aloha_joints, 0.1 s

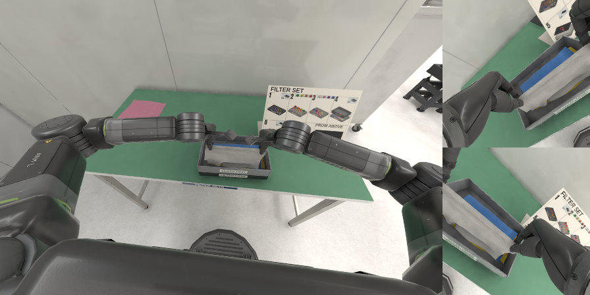R joints 63 43 -75 121 38 -82 66, 439 -117 156, 0 0 -100, 99 15 0, 0, tips 15 42 126, 16 56 127, 6 45 63, -10 43 56, -22 42 51. L joints 74 38 -84 122 41 -86 79, 431 89 173, 0 0 -100, -100 8 0, 0, tips 16 -38 126, 16 -52 126, 6 -44 70, -10 -41 62, -21 -40 56. Torso joints 369. Base. Head 6 52. Camera 68 8 634, 61 6 -79, 10 -99 0
[1.292, 0.665, -1.473, 2.133, 0.708, -1.494, 1.384, 0.00, 0.016, -0.038, 0.126, 0.016, -0.052, 0.126, 0.006, -0.044, 0.070, -0.010, -0.041, 0.062, -0.021, -0.040, 0.056, 1.106, 0.750, -1.300, 2.120, 0.662, -1.427, 1.156, 0.00, 0.015, 0.042, 0.126, 0.016, 0.056, 0.127, 0.006, 0.045, 0.063, -0.010, 0.043, 0.056, -0.022, 0.042, 0.051, 0.369, 0.000, 0.000, 0.000, 0.105, 0.906]

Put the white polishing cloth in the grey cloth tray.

[1.289, 0.663, -1.471, 2.094, 0.706, -1.468, 1.358, 0.00, 0.015, -0.047, 0.123, 0.018, -0.046, 0.124, 0.006, -0.044, 0.069, -0.010, -0.041, 0.061, -0.021, -0.040, 0.057, 1.107, 0.740, -1.298, 2.077, 0.665, -1.406, 1.133, 0.00, 0.017, 0.070, 0.114, 0.021, 0.030, 0.115, 0.006, 0.045, 0.063, -0.010, 0.043, 0.056, -0.021, 0.042, 0.051, 0.369, 0.000, 0.000, 0.000, 0.107, 0.905]
